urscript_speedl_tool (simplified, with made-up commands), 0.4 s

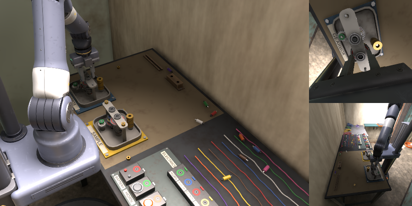R -280 822 1092, 0 100 0, 85 0 53, 36. Base. Camera 939, 1 67 75, 100 -1 0

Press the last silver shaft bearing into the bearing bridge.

speedl(in_tool([-0.001, 0.000, -0.016, 0.00, 0.00, 0.00]), a=5)
rq_move(172)
set_base([0.000, 0.000, 0.000])
